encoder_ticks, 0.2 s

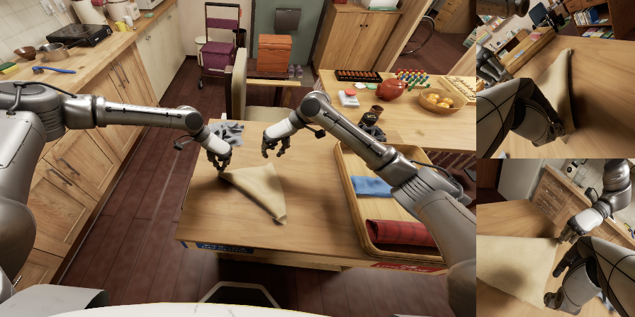R joints 46 36 -40 98 86 -80 -44, 606 -92 88, -1 0 -100, -16 99 0, 17, tips 15 27 134, 16 74 135, 6 47 80, -11 43 72. L joints 72 50 -89 101 111 -41 -54, 571 102 37, 0 0 -100, 21 98 0, 0, tips 17 -42 134, 18 -56 136, 7 -48 68, -11 -47 60. Torso joints 745. Base. Camera 133 5 638, 63 4 -78, 7 -100 0
2577,2462,1589,3165,3021,1140,1543,17,15,27,134,16,74,135,6,47,80,-11,43,72,2863,2621,1041,3201,3312,1578,1437,0,17,-42,134,18,-56,136,7,-48,68,-11,-47,60,745,0,0,2048

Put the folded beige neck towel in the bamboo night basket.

2586,2451,1584,3137,3022,1140,1516,17,15,27,134,16,74,136,6,47,80,-11,44,71,2863,2621,1041,3201,3313,1578,1436,0,22,-80,114,26,-19,114,7,-48,68,-11,-47,60,745,0,0,2048
